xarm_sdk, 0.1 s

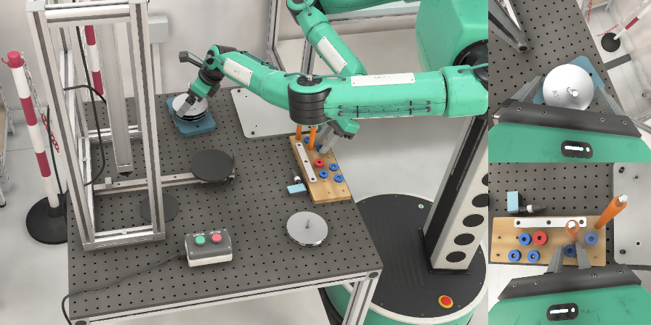R 390 52 32, 46 19 -87, 39 -92 0, 25. L 776 -92 61, 47 -16 -87, -33 -94 0, 110. Base. Camera 651 1314 1231, -2 -70 -71, -100 -1 4
right.set_servo_cartesian([389.6, 51.6, 32.2, -179.8, -29.9, 22.6])
right.set_gripper_position(196)
left.set_servo_cartesian([775.9, -92.5, 61.0, -179.9, -30.1, -19.3])
left.set_gripper_position(850)
base.move(0.0, 0.0, 0.0)

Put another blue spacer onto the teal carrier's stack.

right.set_servo_cartesian([389.4, 52.0, 38.5, -179.9, -30.0, 22.7])
right.set_gripper_position(141)
left.set_servo_cartesian([772.6, -90.9, 66.7, -180.0, -30.1, -19.3])
